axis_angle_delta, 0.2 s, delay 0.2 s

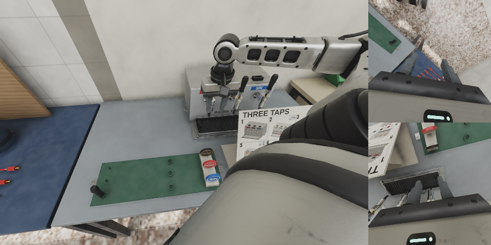R 324 -404 985, 0 -1 -100, 57 82 -1, 40. L 320 329 1159, 1 0 -100, 0 100 0, 61. Base. Head -42 47. Camera 99 -53 1341, 51 -45 -73, -66 -75 0

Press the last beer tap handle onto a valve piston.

right position: 2.2 9.3 -2.4; rotation: 0.97 -0.21 0.13 0.4
left position: 0.0 0.0 0.0
base: 0.0 0.0 0.0
head: 0.2 0.0
